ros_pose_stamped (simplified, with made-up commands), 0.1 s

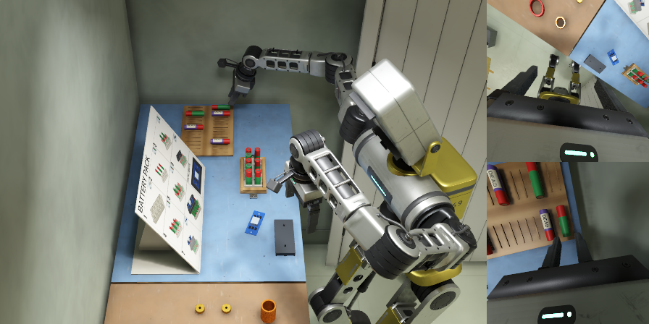R 233 -752 59, 27 -25 -93, -35 -92 14, 27. L 341 23 335, 0 0 -100, 0 -100 0, 110. Base. Camera 831 918 1484, -26 -67 -70, -93 36 0
right_pose: {position: {x: 0.2327, y: -0.7525, z: 0.0593}, orientation: {x: 0.968, y: -0.166, z: 0.158, w: 0.101}}
right_gripper: {position: 0.0270}
left_pose: {position: {x: 0.3408, y: 0.0231, z: 0.3346}, orientation: {x: 1.000, y: 0.001, z: 0.000, w: 0.001}}
left_gripper: {position: 0.1100}
base: {forward: 0.0000, left: 0.0000, turn_left: 0.000}

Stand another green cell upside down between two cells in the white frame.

right_pose: {position: {x: 0.2326, y: -0.7525, z: 0.0558}, orientation: {x: 0.968, y: -0.164, z: 0.159, w: 0.101}}
left_pose: {position: {x: 0.3408, y: 0.0230, z: 0.3347}, orientation: {x: 1.000, y: 0.001, z: 0.000, w: 0.000}}
